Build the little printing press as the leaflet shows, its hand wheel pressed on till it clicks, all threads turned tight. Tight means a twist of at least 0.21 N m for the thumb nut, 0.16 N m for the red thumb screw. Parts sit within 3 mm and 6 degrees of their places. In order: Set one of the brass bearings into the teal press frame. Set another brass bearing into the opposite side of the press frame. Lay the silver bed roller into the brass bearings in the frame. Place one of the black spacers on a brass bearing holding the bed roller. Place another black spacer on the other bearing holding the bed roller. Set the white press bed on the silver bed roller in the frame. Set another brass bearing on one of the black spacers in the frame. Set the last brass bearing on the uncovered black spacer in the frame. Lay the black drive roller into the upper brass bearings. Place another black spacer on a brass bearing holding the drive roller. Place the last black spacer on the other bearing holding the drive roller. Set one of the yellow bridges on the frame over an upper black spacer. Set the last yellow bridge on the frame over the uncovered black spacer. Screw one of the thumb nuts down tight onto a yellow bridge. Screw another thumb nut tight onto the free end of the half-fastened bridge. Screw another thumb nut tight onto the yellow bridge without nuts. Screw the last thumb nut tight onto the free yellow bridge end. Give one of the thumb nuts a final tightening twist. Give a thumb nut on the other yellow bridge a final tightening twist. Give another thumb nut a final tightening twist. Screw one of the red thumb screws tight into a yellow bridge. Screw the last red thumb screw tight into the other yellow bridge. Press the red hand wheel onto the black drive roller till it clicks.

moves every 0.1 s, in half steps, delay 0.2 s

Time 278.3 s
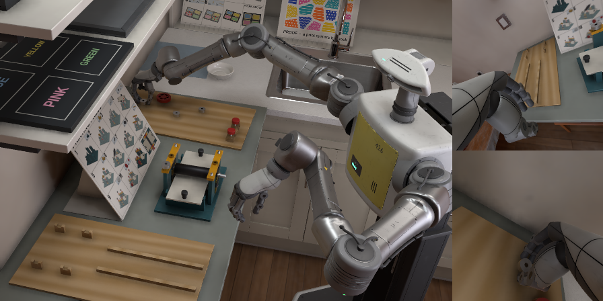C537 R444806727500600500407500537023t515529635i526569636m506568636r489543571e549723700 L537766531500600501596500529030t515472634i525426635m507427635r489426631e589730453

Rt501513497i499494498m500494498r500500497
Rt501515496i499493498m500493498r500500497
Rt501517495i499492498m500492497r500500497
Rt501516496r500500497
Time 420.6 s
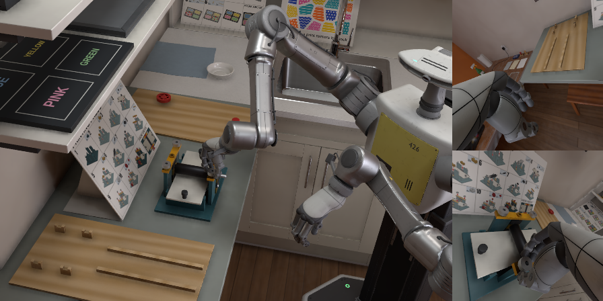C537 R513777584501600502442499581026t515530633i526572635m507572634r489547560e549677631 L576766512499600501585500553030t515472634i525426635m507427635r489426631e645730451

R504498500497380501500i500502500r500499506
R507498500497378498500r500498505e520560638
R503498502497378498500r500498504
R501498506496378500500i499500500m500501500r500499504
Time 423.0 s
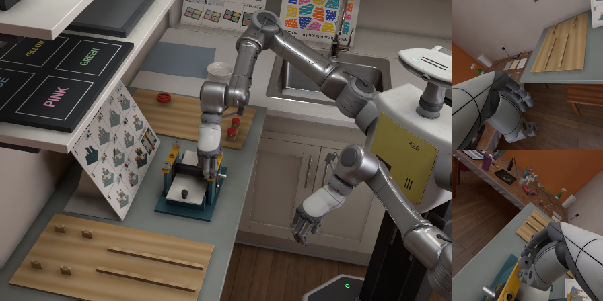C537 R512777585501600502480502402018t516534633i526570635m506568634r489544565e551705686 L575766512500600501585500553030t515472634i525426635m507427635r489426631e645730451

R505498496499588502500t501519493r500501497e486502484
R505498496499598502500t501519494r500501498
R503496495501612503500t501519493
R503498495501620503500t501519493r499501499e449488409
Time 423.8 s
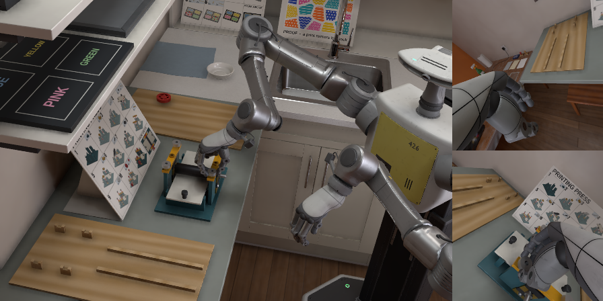C537 R513777584501600499401501516018t516534633i525569635m506567634r488546560e543704671 L575766512500600500585500553030t515472634i525426635m507427635r489426631e645730451

R499498497503620502500t501520494i499492498e488464379
R501496498503600502500t501519494i499493498m500495498e505448394
R500496500503570502500t500517494m500496498e512452420
R500496500503552502500t500515495i499493498m500496498e514458436
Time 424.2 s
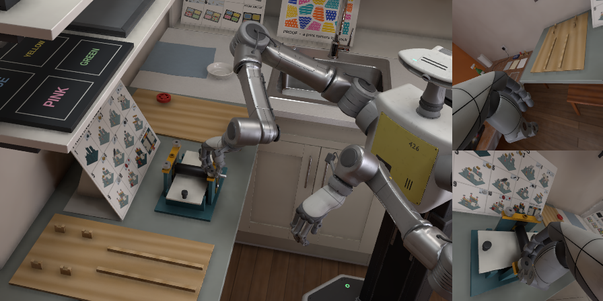C537 R513777584501600499448501585018t516533634i526569635m506567634r488546560e538698647 L575767512499600500585500553030t515472634i525426635m507427635r489426631e645730451

R500498500503546499500t500514495e535430414
R499498502502544501500t500515495m500495498e555412393
R499496502501544503500t500518494i498491497m500494498e557428394
R501494503501542503500t501520494i497490497m500493498e545456410
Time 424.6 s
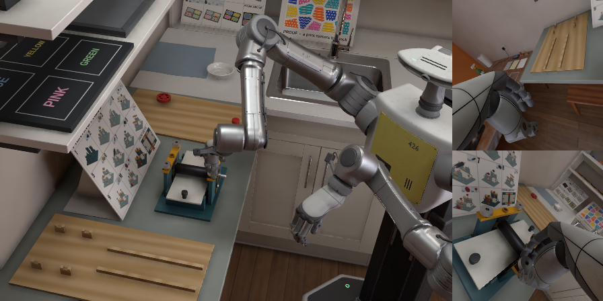C537 R513777584501600500480500598019t516534633i526570635m506567634r488546560e543686632 L575766512500600500585500553030t515472634i525426635m507427635r489426631e645730451

R501494503502526501500t500512497i498494499m500496499e530476434
R501494503502498501500t500501500i499499500m500499500
R502496504500462500500t500499500i499501500m500500499
R502498504501420498500t500499499e479512567
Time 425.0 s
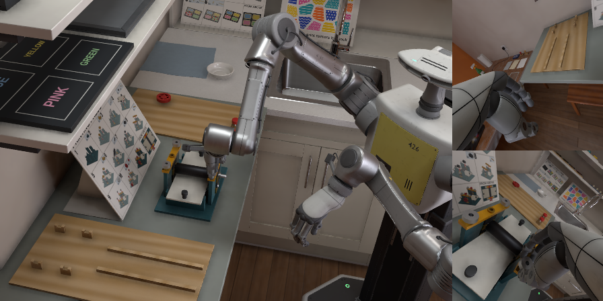C537 R513777584500600501506499600019t516534634i528569635m506568635r488546560e553674615 L575767512500600501585500553030t515472634i525426635m507427635r489426631e645730451

R503500502501392498500t500500499i500501499m500501499e451546627
R501500503498382499500t500499500i500502500e445572655
R499498502496380500500t500497500i500504500m501503500e460576654
R501498503497380501500i500502500
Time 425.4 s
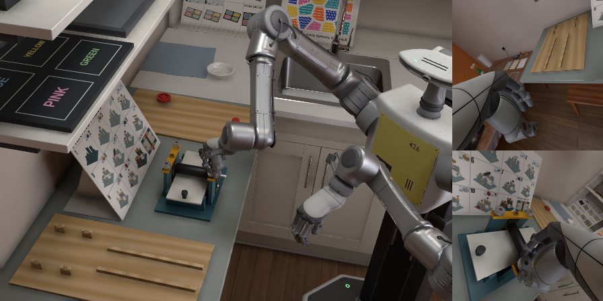C537 R513777584501600502447499585023t515531633i527571635m506570634r488546560e550676628 L576766512499600501585500553030t515472634i525426635m507427635r489426631e645730451

R503498502497380501500m500502500
R507498500496380500500e517558638
R504498500496378500500t500501500
R501496503496378500500t500500501i500501501m500501501r500498505
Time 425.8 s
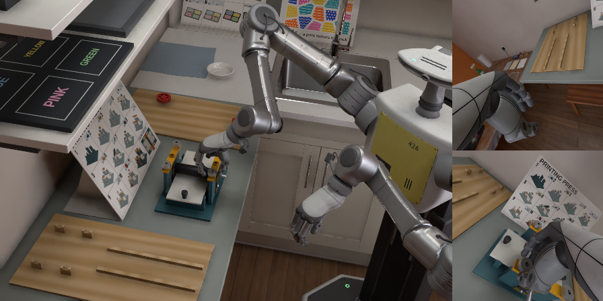C537 R513777584501600502401501512028t515528633i527573635m506572634r488546560e546688658 L575766512499600501585500553030t515472634i525426635m507427635r489426631e645730451

R500496504496386500500t500499501
R501494503496402500500i499501500m500502500r501499506
R502496501496416500500t500499500m500501500r501499506e516496520
R500496500496422500500t500499500
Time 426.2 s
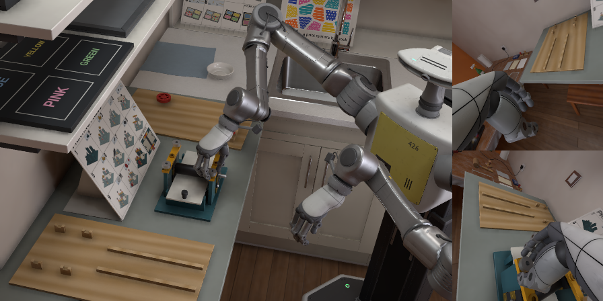C537 R513777584500600502426502433030t515528634i527575636m506573635r488544565e552697682 L575766512500600500585500553030t515472634i525426635m507427635r489426631e645730451

R497496501498428499500e494502494
R499498502498430499500e482524491
R502498501498428499500t500501500r500500502e472538487
R503498499500418500500t501504500i500496500m501496500e461552476
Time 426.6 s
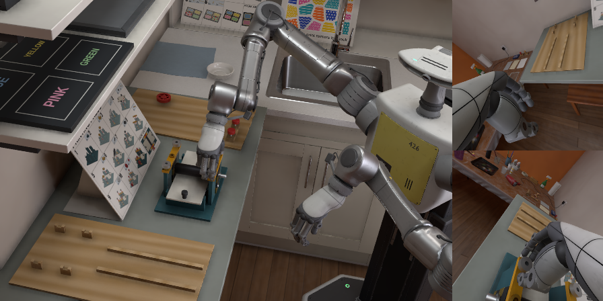C537 R513777584500600502473502404031t515527634i526575635m506574635r489543570e554697684 L575767512499600501585500553030t515472634i525426635m507427635r489426631e645730451

R503496499499404497500e449558456
R504496498498412496500t501504500i500496500m500496500
R505496496499436497500t500501500i499499500m500499500
R505496496501472498500t501510498i499496499m500496499r500500498
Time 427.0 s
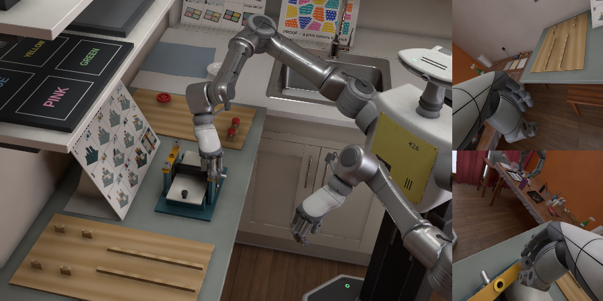C537 R512777585499600500535501406024t515531634i526572635m507572635r489543572e547706680 L575766512499600500585500553030t515472634i525426635m507427635r489426631e645730451

R506496499501508498500t501518494i499492497m500493497r500500497
R504498500503544499500t502521493i499491497m499492496r500500497
R503498502503576502500t502522493i499491498m499491497r500500497
R503496502501592503500t502521493r500500497e538476548
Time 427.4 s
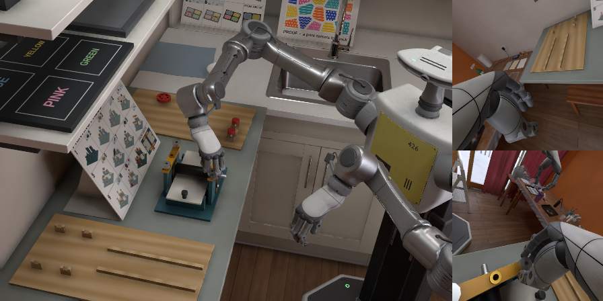C537 R512777584500600500546500411020t516533634i525569634m507568634r489544569e544709676 L575767512500600500585500553030t515472634i525426635m507427635r489426631e645730451

R504498500499592502500t502520493i498490497r500500497
R506498499499586502500t501520493r500500497
R506498499499582502500t501520493r500501497
R506498499499582502500t501520494r500501497
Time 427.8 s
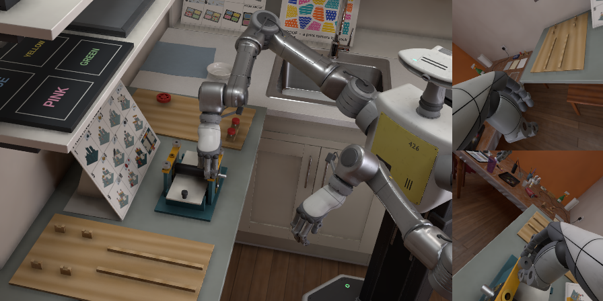C537 R512777585500600502484502401019t516533634i525569635m506568634r489544565e551705685 L576766512499600500585500553030t515472634i525426635m507427635r489426631e646730451

R505498496498586503500t501520493m500493497r500501497e491506492
R505498496500592504500t501519493r500501498
R505498496501606503500t501519494i499491498e464494444
R502498497499616502500t501519494r499502499
